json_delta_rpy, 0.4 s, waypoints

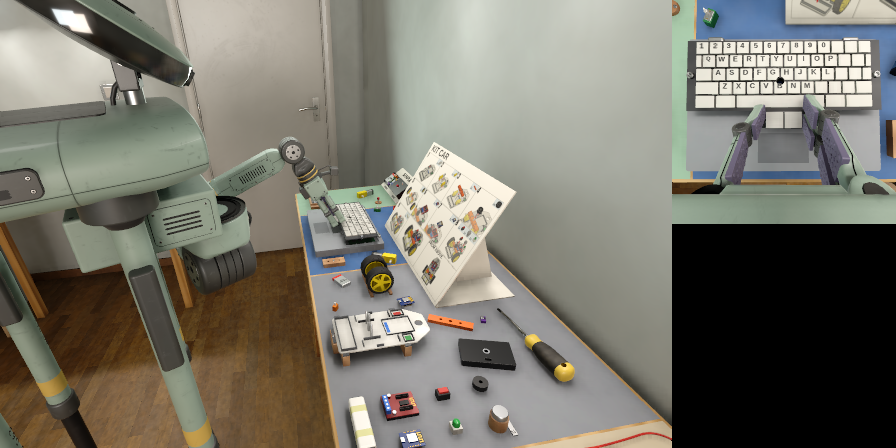R 636 274 61, 43 -17 -88, -37 -93 0, 47. Base. Camera 125 -665 555, 43 79 -44, 86 -50 -5

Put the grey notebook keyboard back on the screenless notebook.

{"arm": {"position": {"x": 2.8, "y": 0.0, "z": -10.2}, "rotation": {"roll": -0.2, "pitch": -0.3, "yaw": -0.2}, "grip": 0.32}, "base": {"forward": 0.1, "left": 0.0, "turn_left": 0.0}}
